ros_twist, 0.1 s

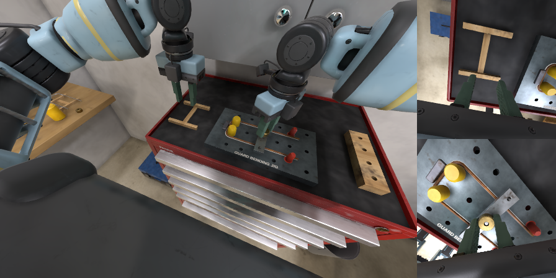R 497 -22 54, 0 0 -100, 82 -57 0, 26. L 497 224 94, 1 0 -100, -5 -100 0, 38. Base. Camera 186 28 343, 59 23 -77, 37 -93 0

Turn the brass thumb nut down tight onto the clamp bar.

right_twist: {linear: {x: 0.000, y: 0.000, z: 0.000}, angular: {x: 0.00, y: 0.01, z: -1.95}}
right_gripper: {position: 0.000}
left_twist: {linear: {x: 0.000, y: 0.000, z: 0.000}, angular: {x: 0.00, y: 0.00, z: 0.00}}
left_gripper: {position: 0.038}
cmd_vel: {linear: {x: 0.000, y: 0.000}, angular: {z: 0.00}}
